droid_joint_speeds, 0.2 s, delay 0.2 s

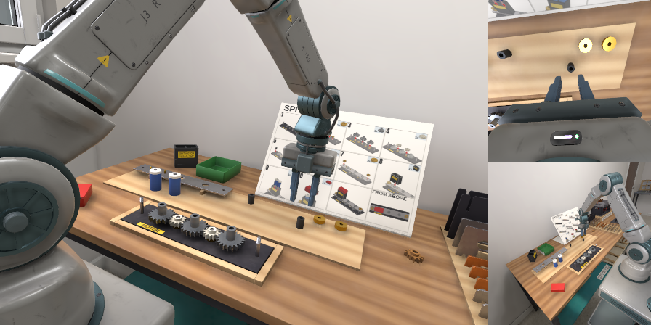R joints 16 35 -7 98 6 47 -25, 555 -192 936, 0 0 -100, -1 -100 0, 32. Torso joints 532. Base. Camera -69 -311 1220, 87 38 -32, 43 -90 9

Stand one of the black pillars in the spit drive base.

[0.01, 0.06, 0.01, -0.02, 0.01, -0.04, 0.00, 0.71, 0.000, 0.000, 0.000, 0.00]
